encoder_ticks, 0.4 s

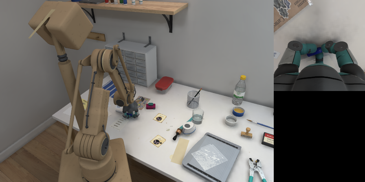R joints -62 41 156 0 90 163, 252 421 8, 0 0 -100, -18 -98 0, 14, tips 0 -19 108, 15 8 110, -15 9 110. Torso joints 14. Camera 148 -618 917, 12 82 -56, 98 -20 -8
1340,2519,3826,2046,3072,3899,14,0,-19,108,15,8,110,-15,9,110,14

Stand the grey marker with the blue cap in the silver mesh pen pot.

1340,2473,3783,2047,3071,3899,0,0,-16,107,12,7,109,-12,6,108,14
